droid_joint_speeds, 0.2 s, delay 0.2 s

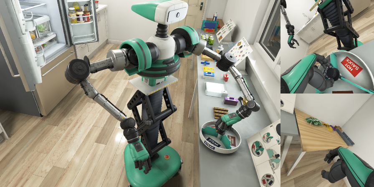R joints 38 99 -85 125 -8 -34 105, 350 -404 136, 18 -3 -98, 97 -17 18, 29, tips 15 25 124, 23 69 125, 7 69 126, -10 40 66, -22 39 60. L joints 68 36 -90 65 117 -80 -110, 441 158 111, -1 -2 -100, 65 76 -2, 41, tips 15 -19 124, 24 -75 125, 6 -75 125, -10 -40 64, -22 -40 58. Torso joints 398. Base. Camera 739 -776 943, -62 53 -58, 64 77 2

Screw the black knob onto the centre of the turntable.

[0.00, 0.00, 0.00, 0.00, 0.00, 0.00, 0.00, 0.69, 0.000, 0.000, 0.000, 0.000, 0.000, 0.000, 0.000, 0.000, 0.000, 0.000, 0.000, 0.000, 0.000, 0.000, 0.000, 0.13, 0.67, -0.42, 1.06, -0.60, 1.66, 2.24, 0.57, 0.000, 0.000, 0.000, 0.000, 0.000, 0.000, 0.000, 0.000, 0.000, 0.000, 0.000, 0.000, 0.004, 0.001, 0.005, 0.000, 0.000, 0.000, 0.00]
